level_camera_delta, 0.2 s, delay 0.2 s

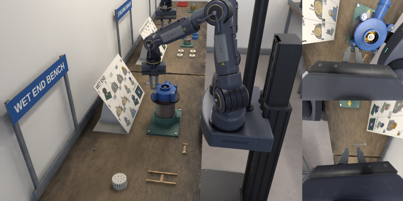R 68 486 1540, 0 100 0, -100 0 3, 25. L -6 643 1187, 0 100 0, 100 0 5, 12. Base. Camera 888, -2 52 85, 100 3 0

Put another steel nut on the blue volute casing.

R500500500 L504500506500494499498 B500500500
